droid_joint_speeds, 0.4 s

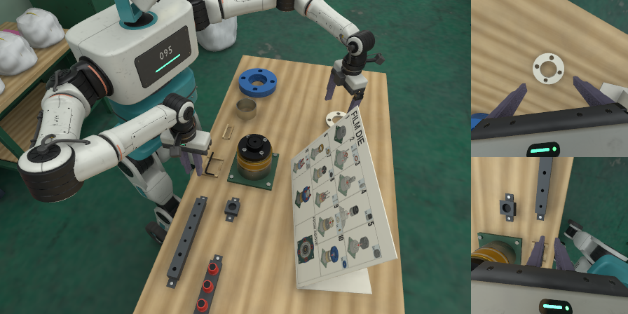R joints 105 39 -108 133 -87 76 -19, 309 -128 82, 1 1 -100, -93 -36 -1, 26. L joints 101 46 -112 66 -77 81 -109, 563 378 79, -1 0 -100, 80 -60 0, 123. Torso joints 385. Base. Camera 734 -472 824, -37 49 -79, 82 58 -3

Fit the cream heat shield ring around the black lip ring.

[0.26, 0.87, -0.09, 0.03, 0.15, 0.25, -0.84, 0.80, -0.23, -0.10, 0.00, -0.32, 0.02, -0.16, -0.26, 0.00, 0.003, 0.000, 0.000, 0.000]
